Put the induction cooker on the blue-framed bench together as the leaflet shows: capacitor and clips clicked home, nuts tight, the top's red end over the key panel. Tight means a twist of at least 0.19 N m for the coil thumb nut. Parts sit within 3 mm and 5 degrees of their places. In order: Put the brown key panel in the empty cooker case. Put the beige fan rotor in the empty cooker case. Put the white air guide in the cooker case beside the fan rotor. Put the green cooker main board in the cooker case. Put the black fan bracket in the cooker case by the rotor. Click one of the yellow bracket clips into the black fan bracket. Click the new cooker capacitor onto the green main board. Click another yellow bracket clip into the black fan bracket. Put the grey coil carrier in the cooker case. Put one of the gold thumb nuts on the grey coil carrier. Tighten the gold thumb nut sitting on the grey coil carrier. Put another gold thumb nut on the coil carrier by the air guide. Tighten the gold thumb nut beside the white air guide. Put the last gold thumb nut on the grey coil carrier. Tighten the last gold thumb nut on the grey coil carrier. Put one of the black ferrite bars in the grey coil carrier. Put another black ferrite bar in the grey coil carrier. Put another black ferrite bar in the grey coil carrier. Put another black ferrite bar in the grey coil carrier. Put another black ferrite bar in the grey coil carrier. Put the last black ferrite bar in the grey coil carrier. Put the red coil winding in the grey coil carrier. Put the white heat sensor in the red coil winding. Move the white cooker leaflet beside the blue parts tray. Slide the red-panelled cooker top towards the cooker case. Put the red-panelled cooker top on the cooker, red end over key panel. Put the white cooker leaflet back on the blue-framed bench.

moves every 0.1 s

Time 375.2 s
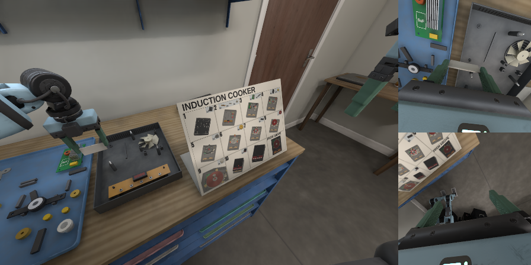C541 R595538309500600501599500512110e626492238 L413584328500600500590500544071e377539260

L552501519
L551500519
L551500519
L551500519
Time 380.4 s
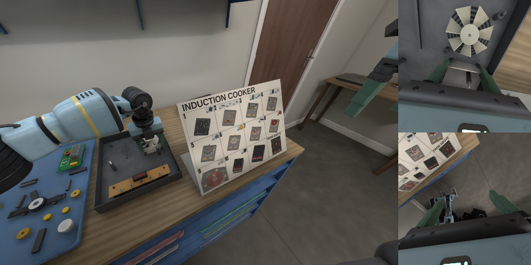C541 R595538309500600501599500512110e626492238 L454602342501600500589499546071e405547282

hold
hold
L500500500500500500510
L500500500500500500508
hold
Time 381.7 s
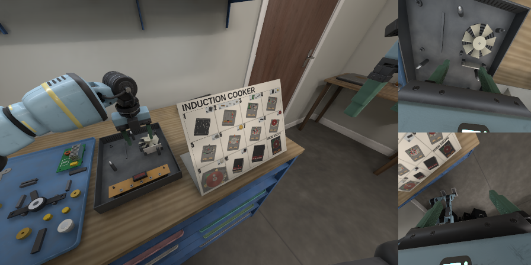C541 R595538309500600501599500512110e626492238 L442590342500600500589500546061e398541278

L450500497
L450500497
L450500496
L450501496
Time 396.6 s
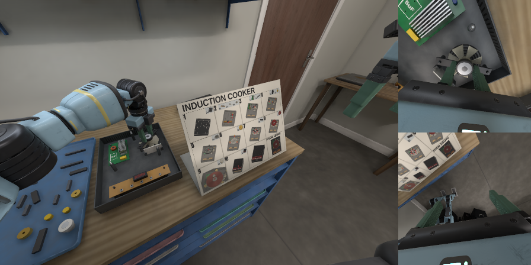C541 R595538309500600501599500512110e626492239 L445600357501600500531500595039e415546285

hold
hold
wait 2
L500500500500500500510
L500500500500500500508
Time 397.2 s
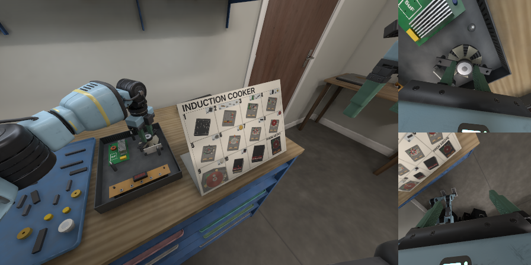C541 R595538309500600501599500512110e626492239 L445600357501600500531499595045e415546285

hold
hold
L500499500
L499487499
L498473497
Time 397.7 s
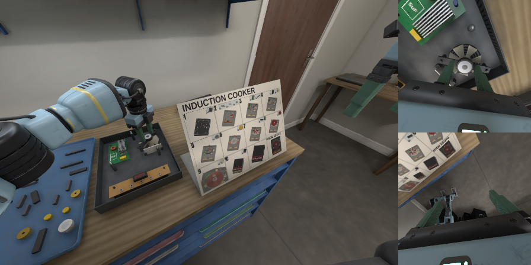C541 R595538309500600501599500512110e626492238 L445596356501600501531499595047e415545285

L491473485
L483484470500500500478
L476494460
L474498455
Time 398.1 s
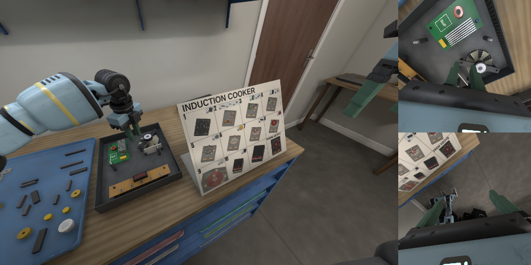C541 R595538309500600501599500512110e627492239 L437590343500600501531499595025e399542279

L474500453499501500500
L474500453
L473500453
L473501452
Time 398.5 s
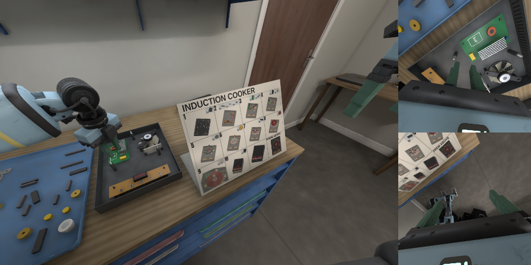C541 R595538309500600501599500512110e626492238 L425589323500600501532499595025e380543264

L473501452499501499500
L473501452
L473500453
L474500453e475498453
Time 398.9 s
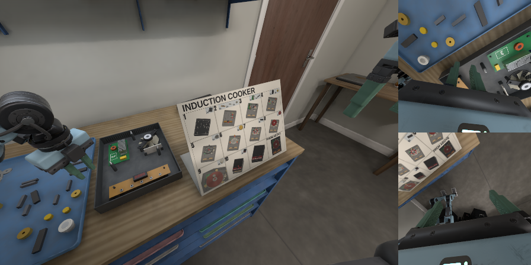C541 R595538309500600501599500512110e626492239 L413589303501600501533499595025e366544246

L474501453e479497452
L474503454500501500500
L480510465
L489519480
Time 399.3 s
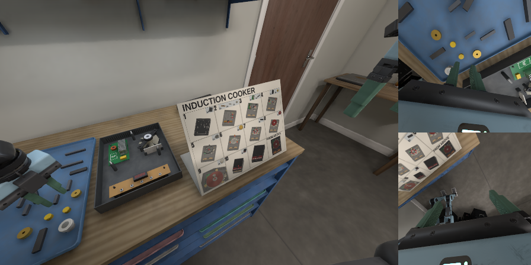C541 R595538309500600501599500512110e627492239 L404592287501600502533498594025e358544225

L496518493
L499510498
L500502500
hold
hold
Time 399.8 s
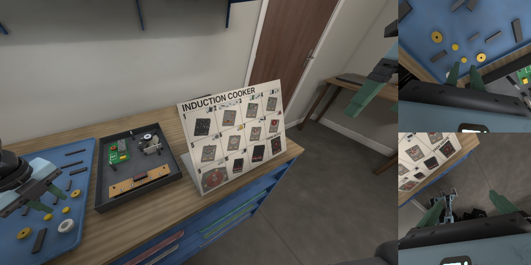C541 R595538309500600501599500512110e626492239 L403596285501600501533499594025e357545223

L500506500
L500516499499500501500
L500521498
L500520499
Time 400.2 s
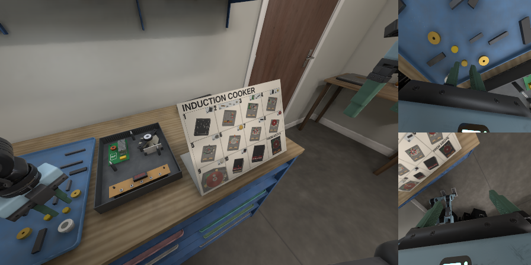C541 R595538309500600501599500512110e626492238 L403603285500600500533500594025e357546223

L500517499
L500513500
L500508500
hold
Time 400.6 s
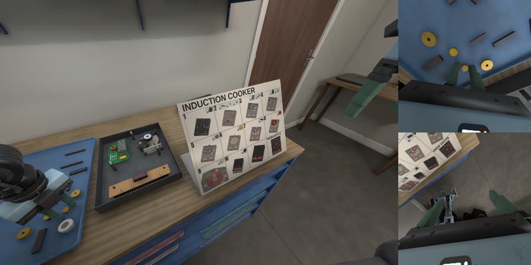C541 R595538309500600501599500512110e626492238 L403607285500600500533500594025e357548223

hold
L500500500500500500475
hold
hold
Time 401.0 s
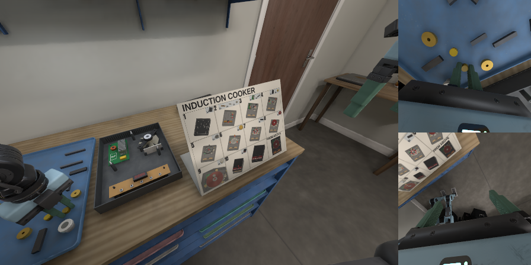C541 R595538309500600501599500512110e626492238 L403607285500600500533500594015e357548223

hold
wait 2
L500487500
L500473501
L502462503
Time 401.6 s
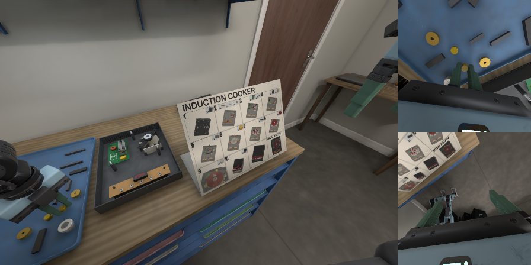C541 R595538309500600501599500512110e626492238 L403602285500600500533500594015e357547223

L506459508e503487513
L514471523
L522487537500499500500
L527498544
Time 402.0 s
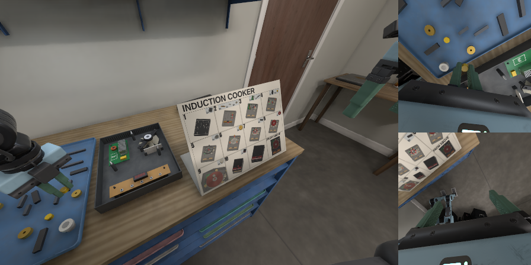C541 R595539309500600501599500512110e626492239 L409590294500600500533500594015e361544235

L528500545
L527500544
L527500544501499500500e526497541
L528501544
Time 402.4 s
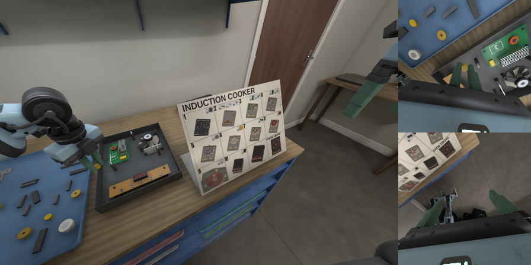C541 R595539309500600501599500512110e626492239 L421590313500600500532500595015e372543255

L528500545
L527501544
L526501544
L525502542501499500500
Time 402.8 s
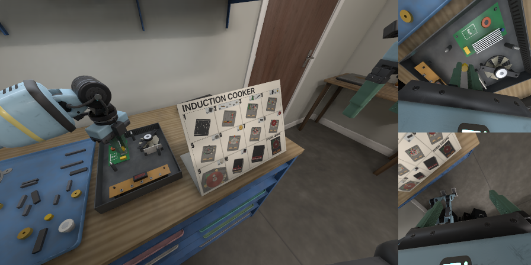C541 R595539309500600501599500512110e626492239 L433590332500600500532500595015e387543271

L523504537
L515512525
L507519512
L501514504
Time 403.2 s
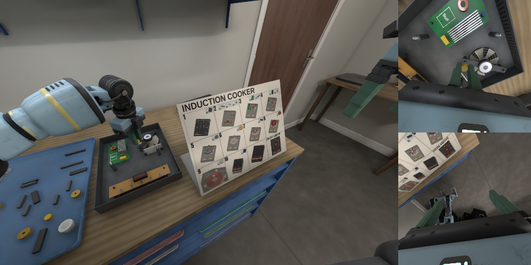C541 R595539309500600501599500512110e626492239 L440594343500600500531500595015e398545278

L500505501
hold
hold
hold
L499501500499500499500
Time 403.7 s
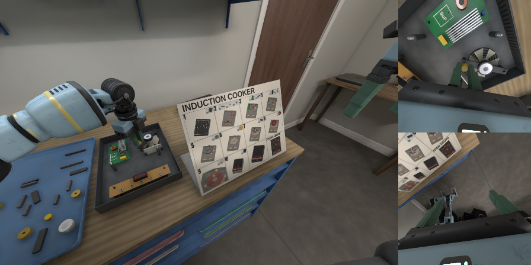C541 R595539309500600501599500512110e626492239 L441595344500600501531499595015e399545279

L499502499
L500504499
L500505500
L500506500
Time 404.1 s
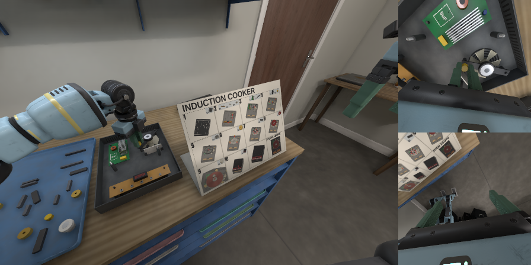C541 R595539309500600501599500512110e626492239 L440597343501600500531500595015e398546278

L500506500
L500506500
L500505500
L500505500
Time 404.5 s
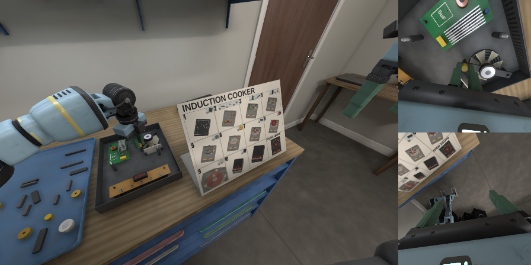C541 R595539309500600501599500512110e626492239 L440599343501600500531500595015e398547278

L500506500
L500508500
L500510500
L500513500
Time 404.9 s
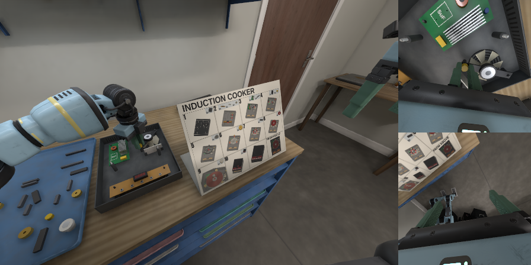C541 R595539309500600501599500512110e626492239 L440600344501600500531499595015e398548279

L500514500
L500514500
L500501501500500500500
hold
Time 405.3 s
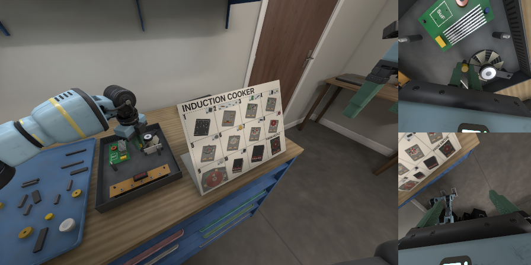C541 R595539309500600501599500512110e626492239 L440600344501600500531499595015e398548279

hold
L500501501500500500500
hold
hold
hold
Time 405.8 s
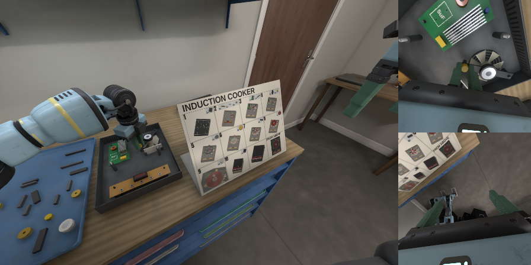C541 R595539309500600501599500512110e626492239 L440600343501600500531500595015e398548278

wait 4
L500500501500500500510
L500500501500500500507
hold
hold
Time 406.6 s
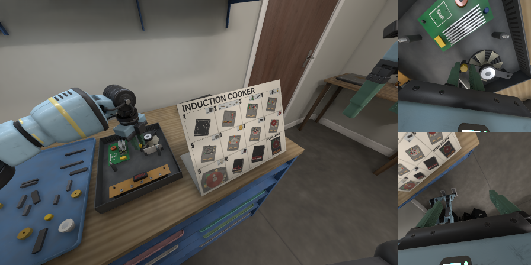C541 R595539309500600501599500512110e626492239 L440600344501600500531500595022e398548278

L499493499
L498478498
L490471492500502500500
L474479479500507500500
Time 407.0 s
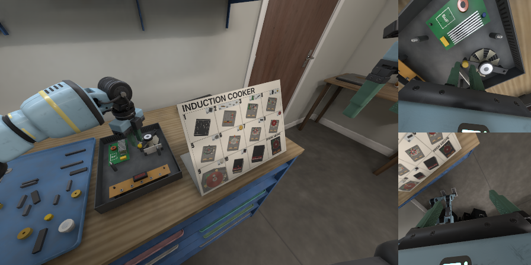C541 R595539309500600501599500512110e626492238 L439593342501600500532499595022e396544277

L461491469499510500507
L456497466499511500500
L456499466500512500500
L456500465500512500500
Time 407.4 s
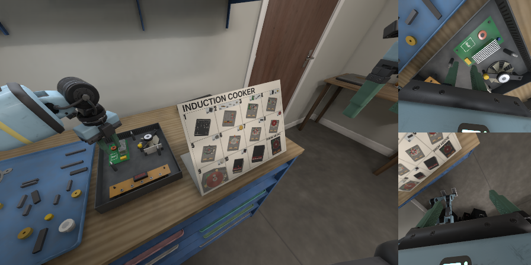C541 R595539309500600501599500512110e627492239 L421590328501600500547499588029e379544264

L456500465499512500500
L456500465499511500500
L456500465499511500500
L456500465499512500500
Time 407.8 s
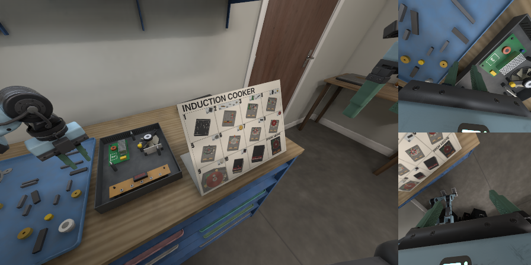C541 R595539309500600501599500512110e627492239 L402590313501600500562499579029e366545245

L456500465499512500500
L456500465500511500500
L456500465500511500500
L456500465499511500500
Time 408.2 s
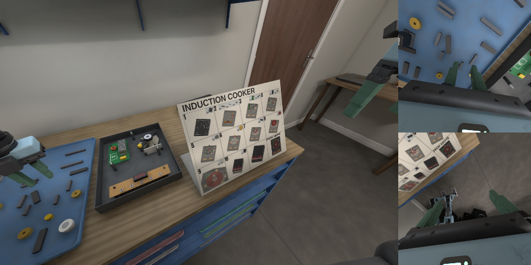C541 R595539309500600501599500512110e627492239 L382590298501600501575499566029e358545225

L456500466499511500500
L456500465499512500500
L457500465500512500500
L458500466500511501500
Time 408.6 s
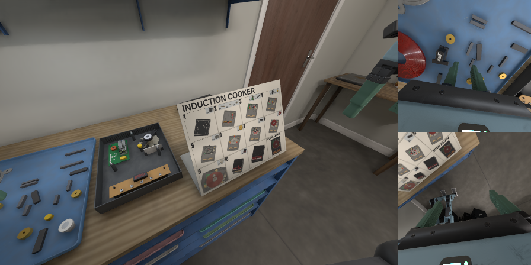C541 R595539309500600501599500512110e626492239 L363590284501600500585499552029e355544207

L464505472500509501500
L476513481499506500500
L487516490499503500500
L495509497
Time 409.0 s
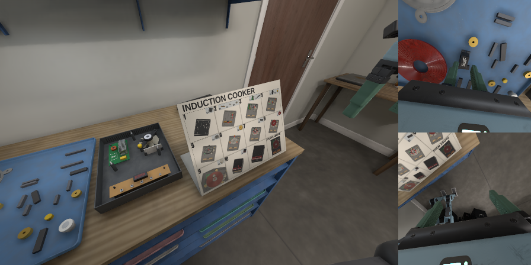C541 R595539309500600501599500512110e626492239 L352595275501600500590499544029e356544198

hold
hold
hold
L500510502501501500500
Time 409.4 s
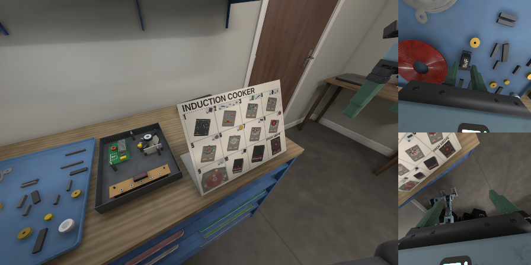C541 R595539309500600501599500512110e626492239 L352595275500600500590500544029e356544198

L500519503
L500519502
L500513501
L500507500
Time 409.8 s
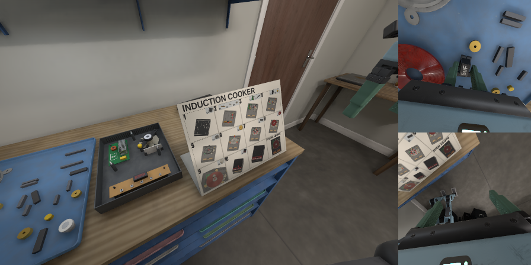C541 R595539309500600501599500512110e626492239 L352603276501600501590499543029e356544198

hold
hold
L500500500500500500471
hold
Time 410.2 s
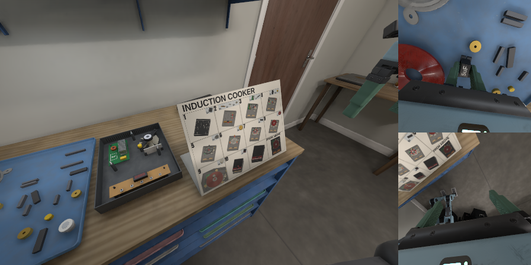C541 R595539309500600501599500512110e626492239 L352603276501600501590499543020e356544198

hold
hold
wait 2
L500486500
L501472501
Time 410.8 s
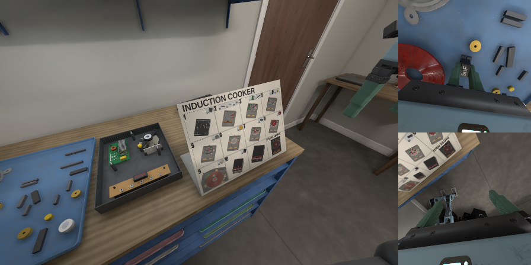C541 R595539309500600501599500512110e627492239 L352601276501600501590499543019e356544198

L505462505
L512461511
L523474522
L533490533
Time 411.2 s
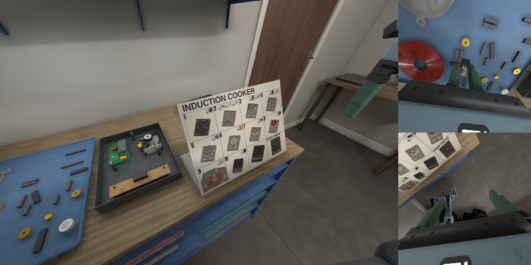C541 R595539309500600501599500512110e626492239 L357586281500600501590499543019e355544204

Re500500500 L538499538500499500500e501499540
L539501538
L539499537
L539501536
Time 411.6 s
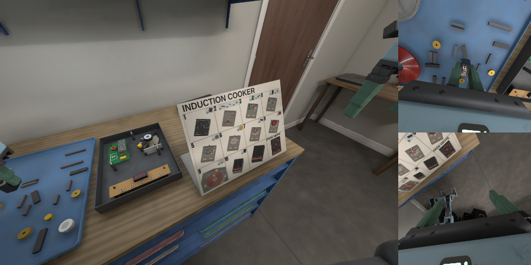C541 R595539309500600501599500512110e626492239 L374586296500600500590500544019e357543222

L539500537
L539501538
L539501537500499500500
L539500537e520497542
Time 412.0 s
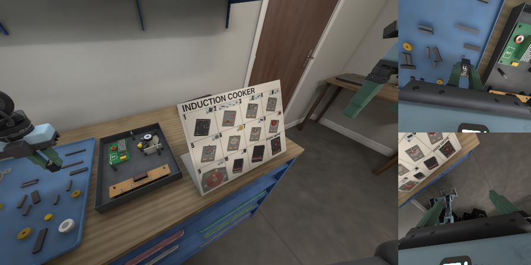C541 R595539309500600501599500512110e626492239 L391586312500600500590500544019e364544241

L539500537e523495541
L538500536
L536502535
L533506532
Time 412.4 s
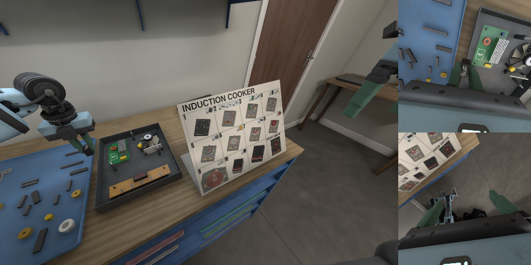C541 R595539309500600501599500512110e626492239 L407586328501600500589500545019e375543259

L524514523501499499500
L514523513
L506527505500500500500
L501526501
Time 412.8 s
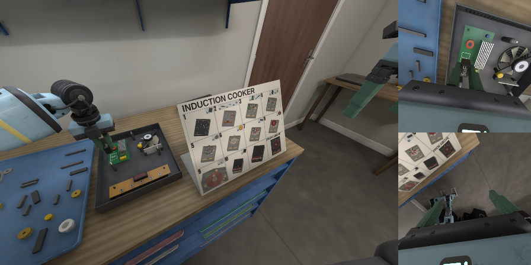C541 R595539309500600501599500512110e626492239 L415595335501600500589499546019e381547266

L500516500
L500505500
hold
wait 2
L499501500
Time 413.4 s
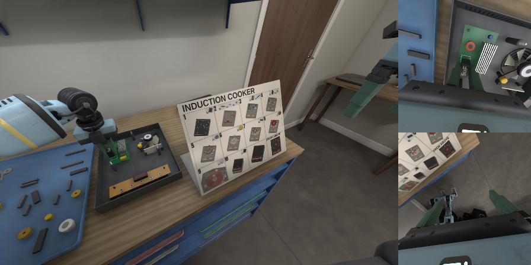C541 R595539309500600501599500512110e626492239 L415599335501600500589499545019e381548265

L499502501
L500504501
L500505500500501500500
L500506500
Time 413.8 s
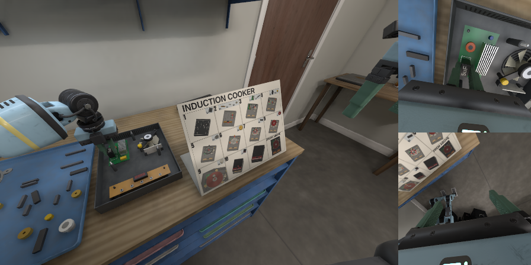C541 R595539309500600501599500512110e626492239 L415600335501600500589499545019e381549265

L500506500
L500507500
L500509500
L500511500
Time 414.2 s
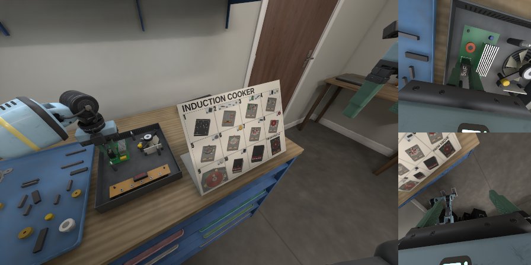C541 R595539309500600501599500512110e626492239 L414601335501600500589499545019e381549266

L500514500
L500516500
L500501501
hold
